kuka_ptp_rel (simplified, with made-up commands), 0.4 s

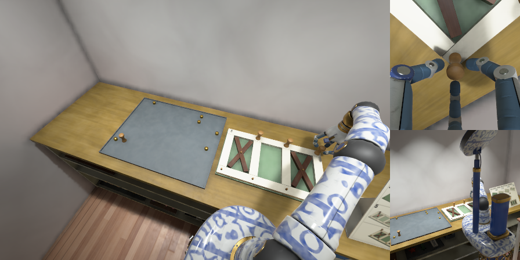R joints 29 70 9 37 -9 74 -39, 642 -280 86, 0 1 -100, 96 28 0, 39, tips 0 -27 146, 24 14 146, -24 14 146. Torso joints 574. Base. Camera 12 176 773, 60 21 -78, 33 -94 0

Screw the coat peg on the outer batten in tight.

PTP_REL {A1 2.17, A2 0.27, A3 6.73, A4 0.29, A5 -6.19, A6 0.22, A7 -45.30}
GRIP(38.7)
